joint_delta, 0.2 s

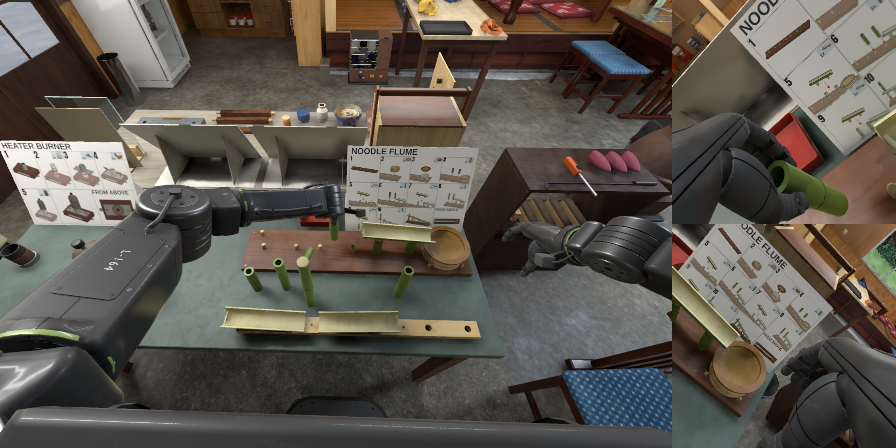R joints 101 94 -121 126 49 -46 49, 423 -370 289, 0 0 -100, 100 1 0, 72, tips 13 -3 105, 18 81 106, 3 82 106, -11 82 102, -23 82 89. L joints 71 12 -104 66 38 -54 82, 615 21 159, 0 1 -100, -100 -3 0, 20, tips 14 -21 104, 18 -54 105, 4 -54 105, -11 -48 102, -23 -50 92. Torso joints 909. Base. Camera 129 0 769, 60 2 -80, 3 -100 0

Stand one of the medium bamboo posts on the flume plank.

R500500500501500500500500t500500500i500500500m500500500r500500500l500500500 L476412489425488505516486t502486496i499511497m500504499r500499500l500499500 B500500500
